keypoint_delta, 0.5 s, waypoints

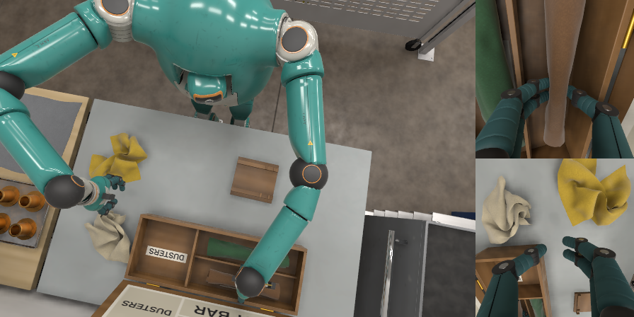R -362 798 26, 0 100 1, 22 -1 98, 24, tips 0 -21 145, 12 20 147, -12 20 147. L 21 916 -252, -5 96 -27, -20 -28 -94, 20, tips 0 24 146, 12 -13 147, -12 -13 147. Base. Camera 1804, 0 99 17, 100 0 0

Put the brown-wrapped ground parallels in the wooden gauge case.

R500500500499500497501500505t500499500i500500501m500501500 L500500501499498494501502506t500497500i500490500m500490499
